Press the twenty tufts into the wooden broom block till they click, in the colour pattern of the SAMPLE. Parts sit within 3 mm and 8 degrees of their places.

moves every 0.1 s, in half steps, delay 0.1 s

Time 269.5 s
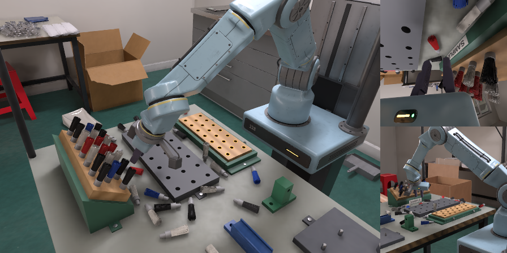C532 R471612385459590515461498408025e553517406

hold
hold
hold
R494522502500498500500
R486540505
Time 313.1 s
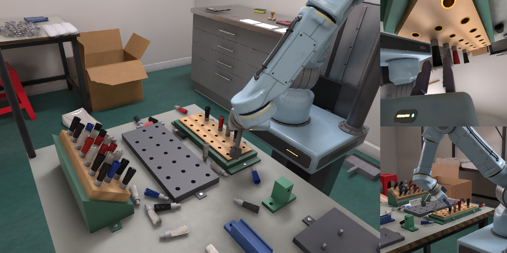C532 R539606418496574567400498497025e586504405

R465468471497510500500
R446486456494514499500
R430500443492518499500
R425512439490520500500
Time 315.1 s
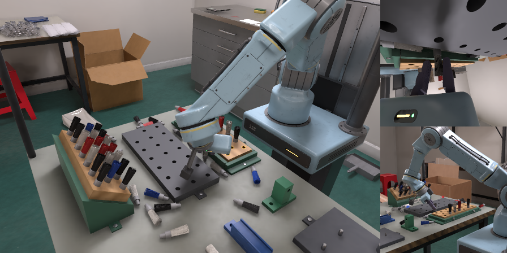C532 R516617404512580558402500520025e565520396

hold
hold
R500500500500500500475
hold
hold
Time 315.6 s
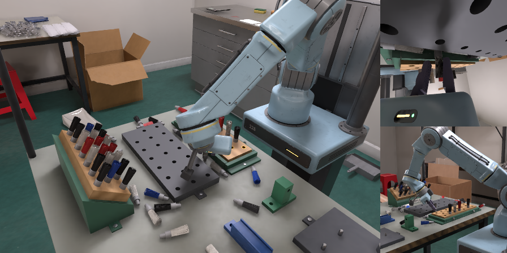C532 R516618403512581558402500520025e565520396

hold
hold
hold
hold
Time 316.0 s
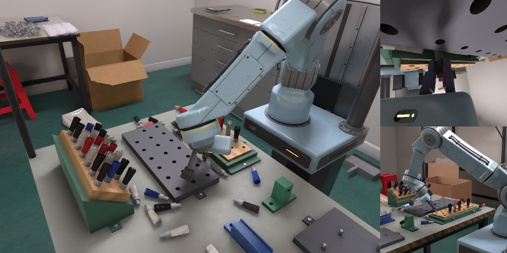C532 R516618403512581558402500520013e565520396

hold
R502482503
R508462507500504500500
R523454523500512500500
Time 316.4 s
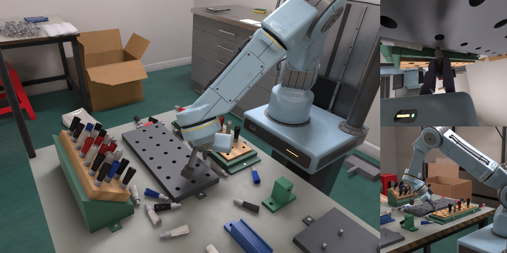C532 R516616404512580558402500520013e566519397

R539458538500520500500
R553470553500528500500
R557486557501530502500
R547502545501524502500
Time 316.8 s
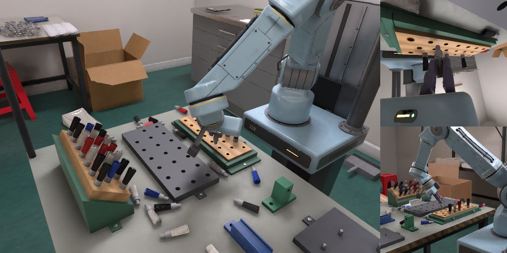C532 R526607413521581555407500536013e570510403

R532508528500516500500
R514508515
hold
hold
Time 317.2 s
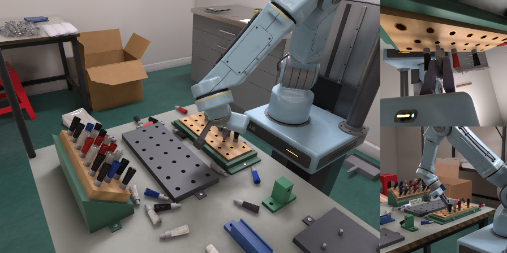C532 R531609418526581553411499545013e572507406

hold
R500504500
R500508500
R500510500
R500512500
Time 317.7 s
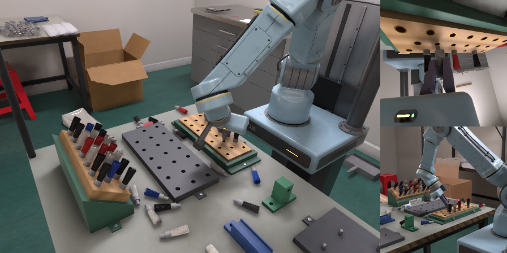C532 R531609418526581553411499545013e572508405

R500514500
R500518500
R500522500
R500524500
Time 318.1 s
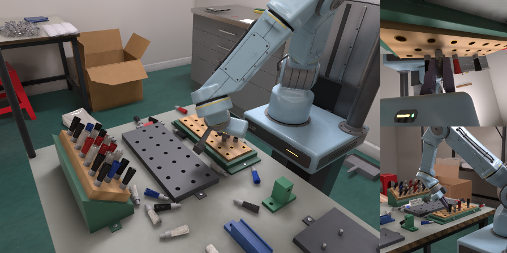C532 R532613418526581553411499545013e571510404

R500524500500500500500
hold
hold
R500510500
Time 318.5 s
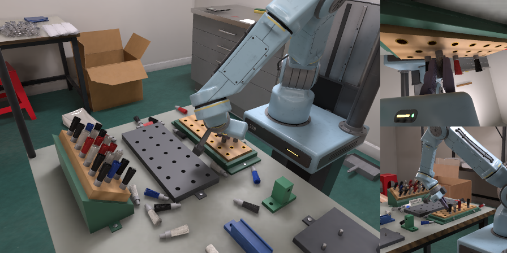C532 R532613418527580554411500545013e570511402

R500500500
R500498500
hold
hold
R500496500498500501512
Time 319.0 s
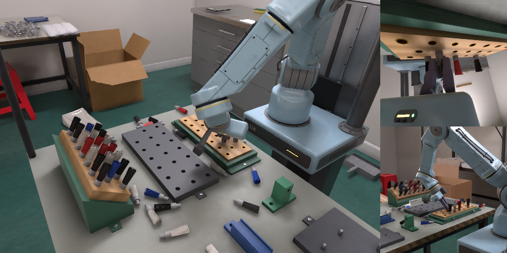C532 R532613418526580554411499545013e571511403

hold
hold
hold
R498498501
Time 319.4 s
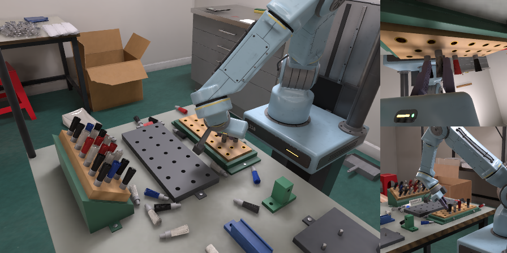C532 R531613418526581553411499545025e571510403

R494494502502500499500
R485482507498502501540
R475466514494508505540
R461454525489512509540
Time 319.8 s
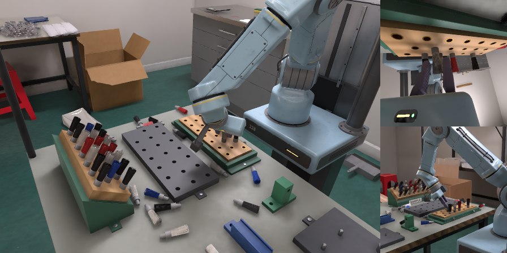C532 R529610419526581552411499546030e570509404

R447450533484516512537
R440454536481520515500
R436464539479522516500
R438484538481520517500
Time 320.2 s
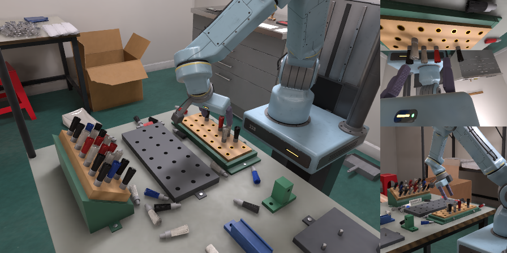C532 R518600426524589538418497558072e568502415

R438500538481520517500e465490540
R438516538479520516500
R437532536479520516500
R443542534481518515500
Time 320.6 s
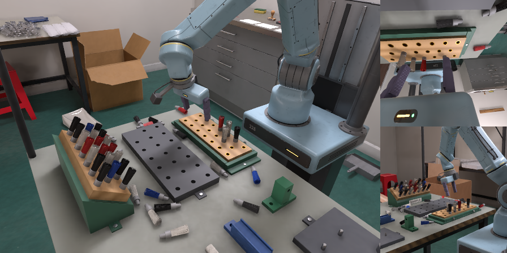C532 R504601435517596521429498570072e560500423

R449546532484516512500
R458544525489514511500
R471538518492510509500
R485524509494506505500
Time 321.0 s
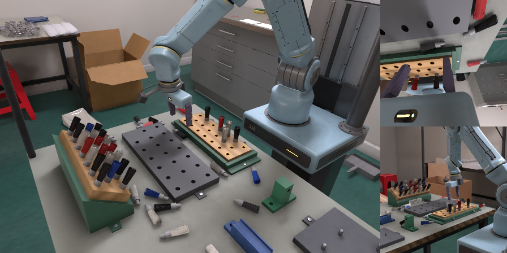C532 R494611441510599509438499578072e549504427

R494510505
hold
hold
hold
R504520502500498500500
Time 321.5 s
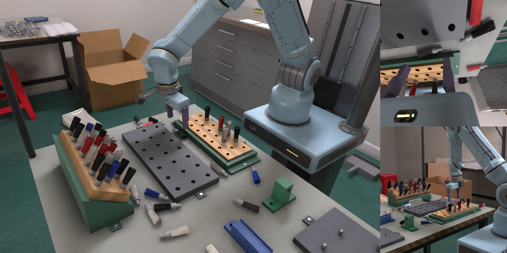C532 R493613442509599507439500579072e546505428

R507542502
R505546504500498500500
R502538503
R503532500
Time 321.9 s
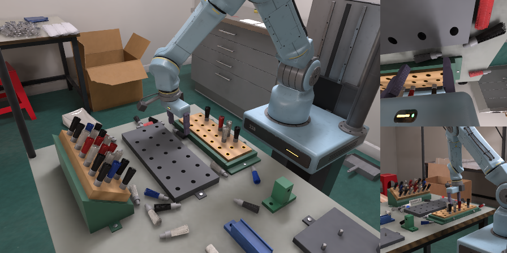C532 R494619442509599507438500579072e543508427

R503526500
R501516502
hold
R499502498
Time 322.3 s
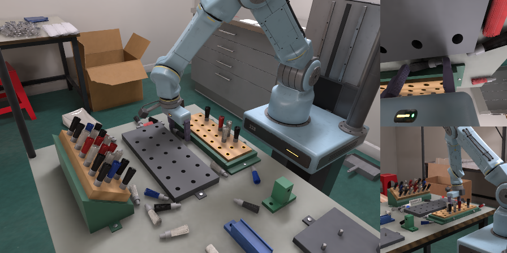C532 R494625443509599507438500578072e540511426

R499500498500500500486
hold
hold
hold
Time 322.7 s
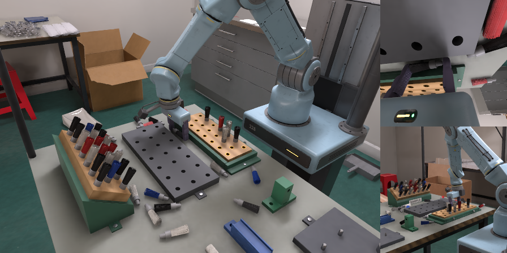C532 R494625442509599507438500578062e540511426

hold
R500500500500500500495
hold
hold
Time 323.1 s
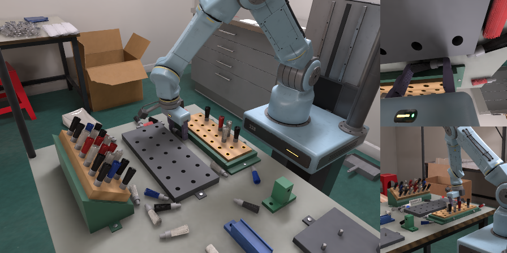C532 R494625442509599507438500578061e540511426

R500484497
R498468494500498500500
R494464482500490500500
R488470469500484500500
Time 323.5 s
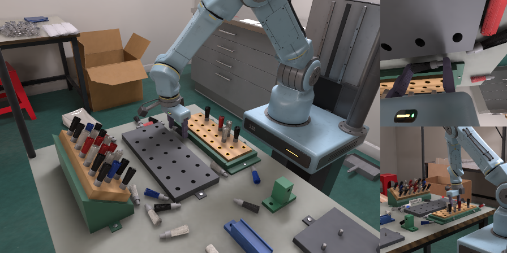C532 R494623442509599507438500578061e542510426

R483482452500478500500
R479490440500472500500
R477496434500468500500
R480500435500468500500
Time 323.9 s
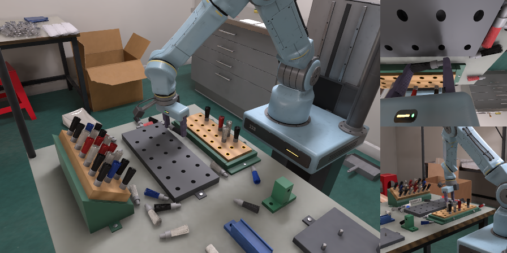C532 R490617432507599508425500567061e545509423

R481502439500470500500
R483504448498476501500
R488508461498482501500
R492512476500488500500
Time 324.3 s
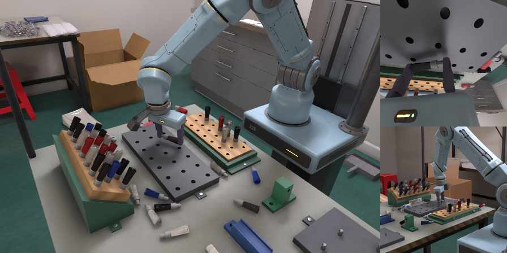C532 R486618419505599509413500549061e544513419

R496512488
R500510497
R500506500
hold
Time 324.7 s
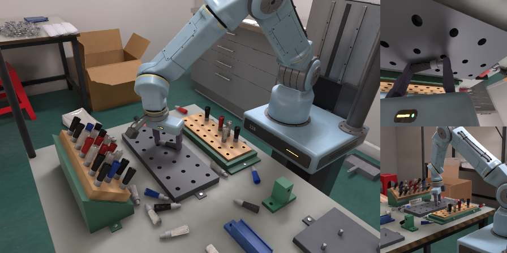C532 R485620416505599510410500544061e543515417

hold
hold
R501500502500500500511
hold
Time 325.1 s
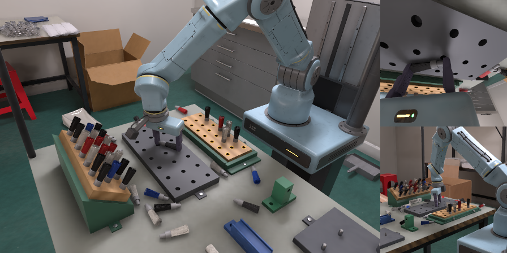C532 R485620416505599510410500544062e543515417

hold
hold
R497496500
R494492502
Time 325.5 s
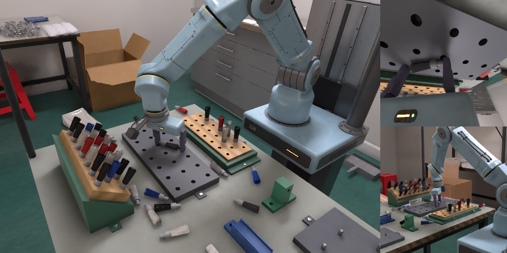C532 R485620416505599510410500544072e543515417

R494482502501496502500
R500466500504488502500
R505452496507478502500
R506448495510470503500e530470510
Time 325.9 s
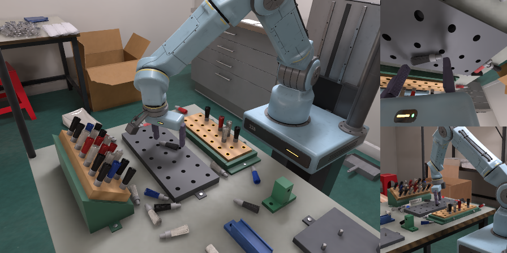C532 R484615416503599512408499539072e545513418

R507456492511466504500
R507472492511464504500
R510486493511464504460
R508494494511466504460
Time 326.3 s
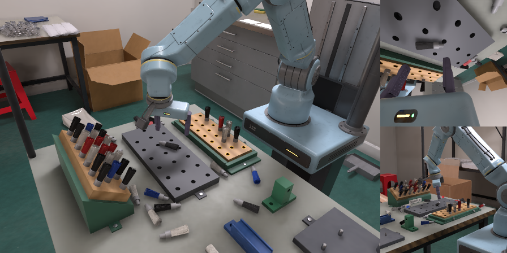C532 R486607415498598519402494517072e551508419

R510498493512464503460
R508502494512464503464
R508500494511464504500
R511500494511466504500
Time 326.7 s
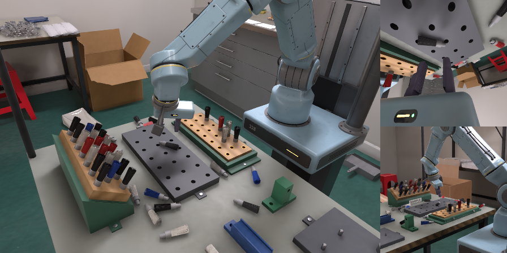C532 R488606413488596526401491486027e555507417

R510500493511466504500
R510500493511466504500
R510498493511464504500
R511500494511464504500
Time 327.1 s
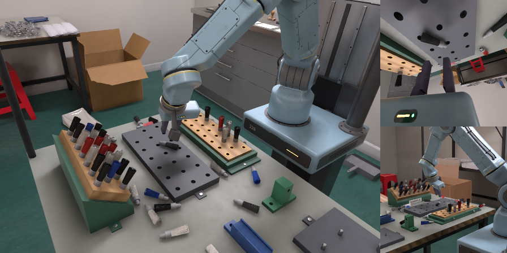C532 R490606412478593529409491460025e560505415

R508500494511464504500
R510500493510466503500
R510500493510466503500
R511500494511464504500
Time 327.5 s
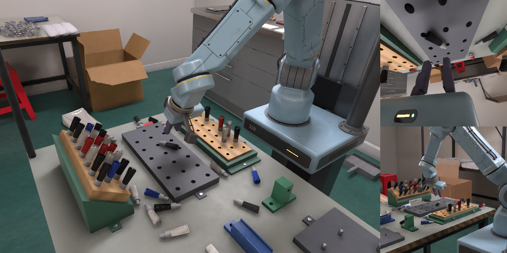C532 R491606411469591529421492439025e564504414

R511500494511464504500
R511500494511466504500
R509502495511468504500
R510504493510470503500
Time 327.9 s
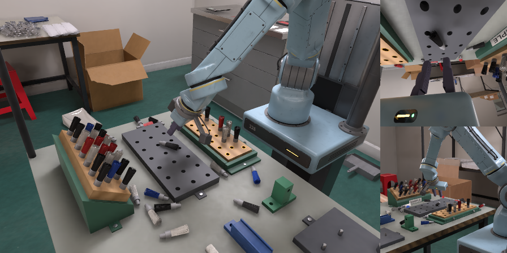C532 R494606409459587526441496420025e569503413

R506506495507476502500
R506510498505484504500
R503510498504492502500
R502506499
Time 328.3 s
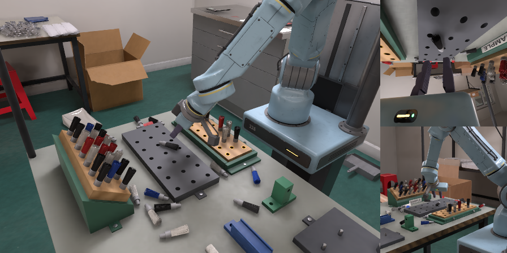C532 R495608408452585523457500410025e572503411

hold
hold
hold
R490520503500502500500
R482538503500506500500
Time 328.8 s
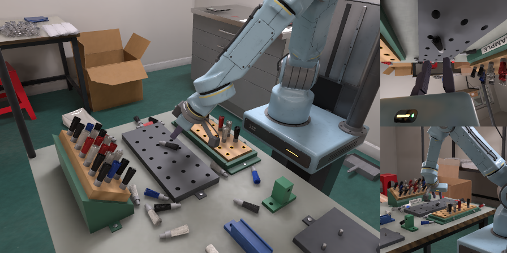C532 R495608408452585523457501410025e572504410

R481542505
R485534507
R489530506
R492526503
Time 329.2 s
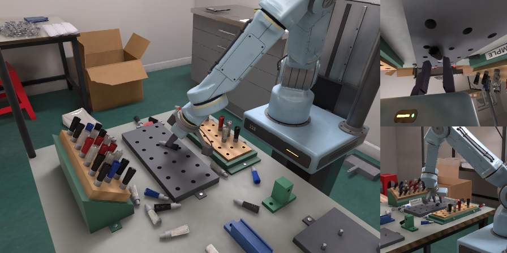C532 R492616409453585525455501411025e567510405

R497516502
R498506501
hold
R500504500500500500490
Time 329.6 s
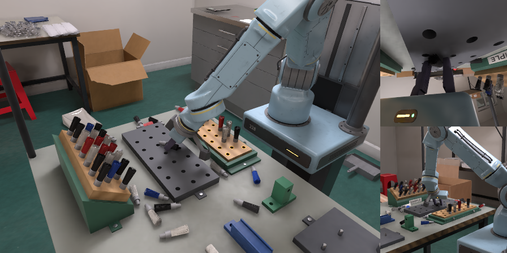C532 R491620410453585524455501411025e566513403

R500504500500500500490
R499504498500500500490
R499504498500500500483
hold
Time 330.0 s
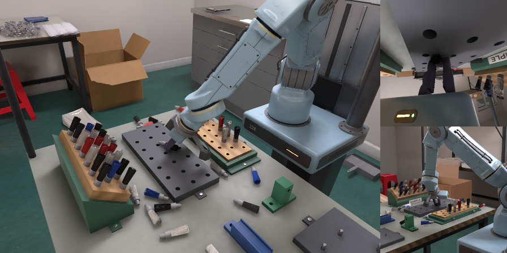C532 R491620410453585525455501411015e566513403

hold
hold
hold
hold
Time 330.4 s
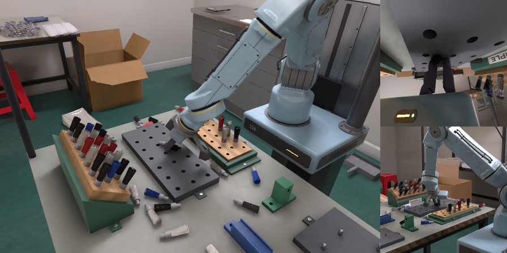C532 R491620410453585525455501411013e566513403

hold
R500482500
R502460499502498499500
R506446501505492494500
R510448500510488490500e500456553
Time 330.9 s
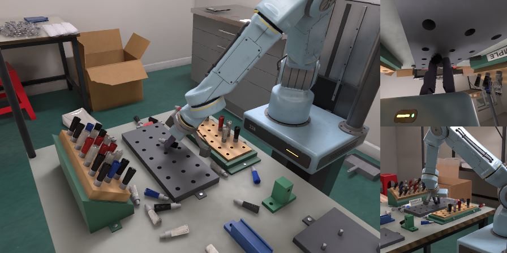C532 R491616410453585525455501411013e567510406

R514462499512482486500
R519476498517476482500
R520490500517474479500
R520498500517474479500
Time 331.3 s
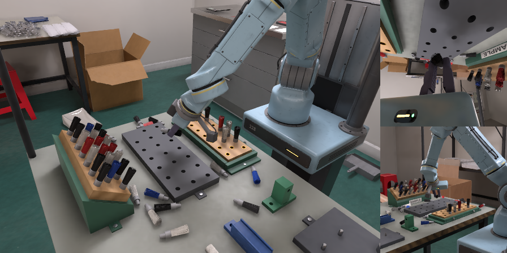C532 R494608410457587526466511407013e567502416

R520502500517476479500
R519502498518476481500
R520502500518474481500
R520502500517474479500
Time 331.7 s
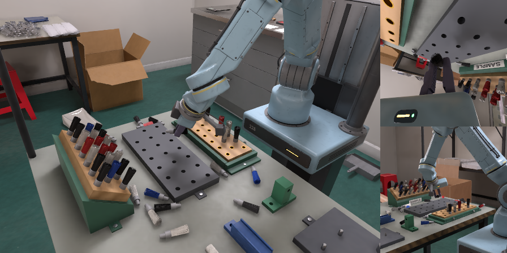C532 R498607409467589531490529405013e564501419

R520502500517476479500
R520502500519476478500
R520500500519474478500
R520500500518474481500
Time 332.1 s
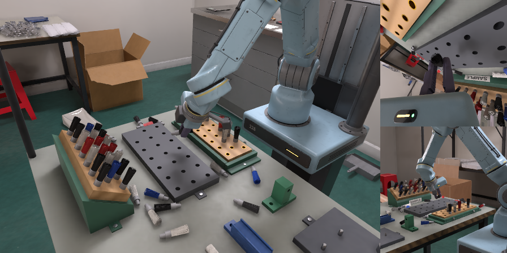C532 R502607409473589536510540409013e562501420

R521502501518474481500
R520502500517476479500
R518500501517476479500
R520500500517474479500
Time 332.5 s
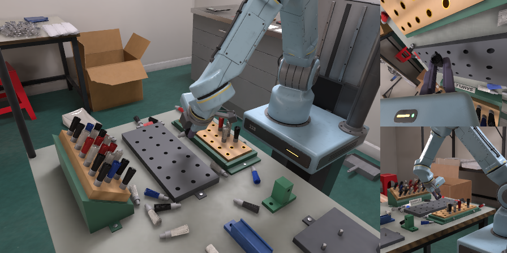C532 R507607409480587544537549421013e561502419

R523500500517474479500
R520500503518474481500
R518500501518474481500
R520500500517474479500
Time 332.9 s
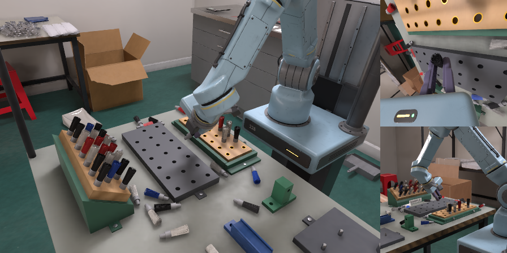C532 R512607410484584552558551436013e561503418

R520500500517476479500
R520500503518476481500
R518500501518474481500
R518500501519474478500
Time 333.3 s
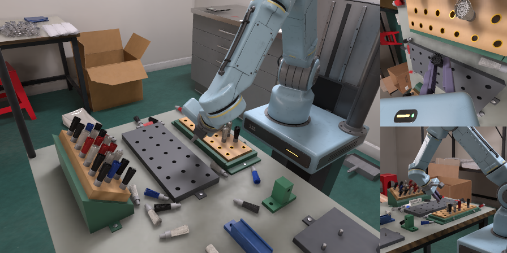C532 R516607410486579560576547456013e561504416

R518500501517476479500
R518500501518474481500
R521498501518474481500
R518498501517476479500
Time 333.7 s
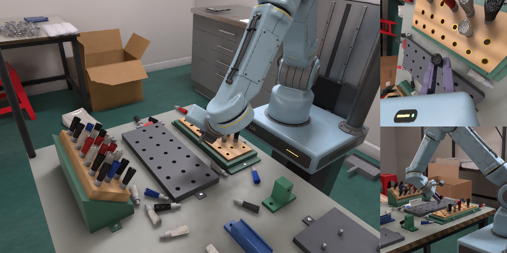C532 R519607410486573566588540475013e562506413

R517498502517476479500
R518500501517474479500
R520500500518474481500
R518498501518474481500
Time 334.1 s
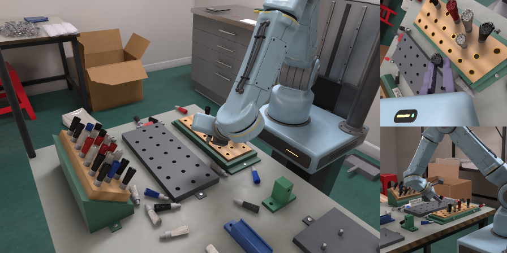C532 R523607410483567573596527497013e563507411

R517498502517476479500
R517498502517476479500
R516500501517478482500
R516504501513480485500
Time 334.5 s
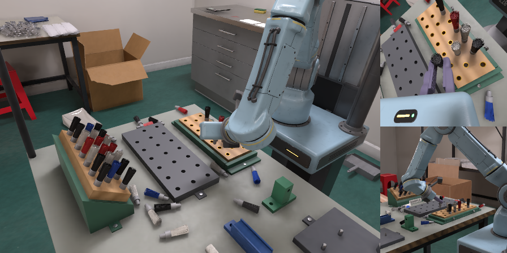C532 R528606410478559578597509521013e565508408

R510508500510484490500
R506510501505490494500
R503508500
R500504500502500499500
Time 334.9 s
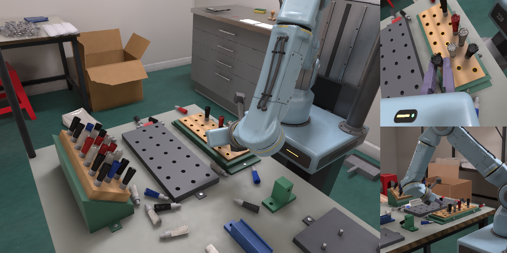C532 R530608410473555579594499533013e566510406

hold
R500500500
hold
R500504500
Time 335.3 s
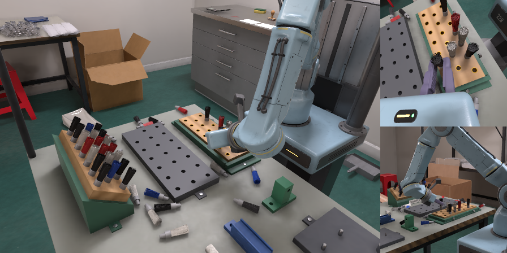C532 R530608410473555579594498533013e566510406

R500508500
R500512500
R500512500
R499514498
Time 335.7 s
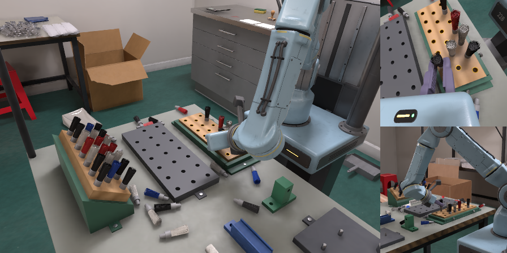C532 R530610410474555580594498533013e565511405

R499516498
R500518500
R500518500
R500518500
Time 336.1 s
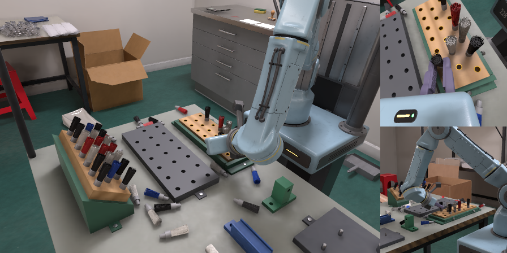C532 R530613410474554580594498533013e564513403

R500522500
R500524500
hold
hold
